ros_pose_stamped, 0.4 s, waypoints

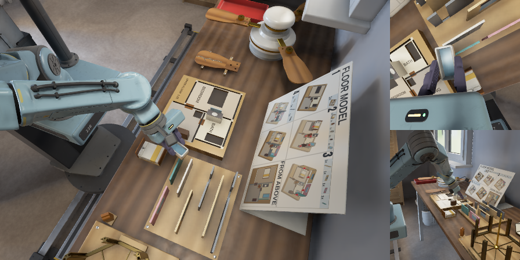R 543 -67 125, 53 -17 -83, -31 -95 0, 29. Base. Camera 694 -287 688, -18 47 -87, 93 36 0
pose: {position: {x: 0.5428, y: -0.0673, z: 0.1252}, orientation: {x: 0.944, y: -0.148, z: 0.291, w: 0.046}}
gripper: {position: 0.0293}
base: {forward: 0.0000, left: 0.0000, turn_left: 0.000}

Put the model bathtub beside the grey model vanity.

pose: {position: {x: 0.6140, y: 0.0249, z: 0.1035}, orientation: {x: 0.955, y: -0.014, z: 0.297, w: 0.004}}
gripper: {position: 0.0236}
base: {forward: 0.0000, left: -0.0002, turn_left: 0.000}
